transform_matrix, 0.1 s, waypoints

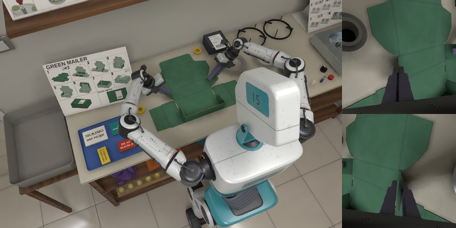R 591 -132 35, -1 53 -85, 2 -85 -53, 12. L 586 144 38, 1 -53 -85, 1 -85 53, 2. Base. Camera -202 395 1280, 46 -16 -87, -36 -93 -2
right matrix: 1.000 0.017 -0.009 0.591 0.019 -0.848 0.529 -0.132 0.001 -0.529 -0.849 0.035; gripper: 0.012
left matrix: 1.000 0.011 0.010 0.586 0.015 -0.845 -0.534 0.144 0.002 0.534 -0.846 0.038; gripper: 0.002
base: 0.000 0.000 0.000

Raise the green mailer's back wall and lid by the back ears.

right matrix: 0.997 0.075 -0.016 0.590 0.072 -0.848 0.525 -0.134 0.026 -0.524 -0.851 0.041
left matrix: 0.993 -0.049 0.106 0.581 0.014 -0.849 -0.528 0.144 0.116 0.526 -0.843 0.040; gripper: 0.000
base: 0.000 0.000 -0.001
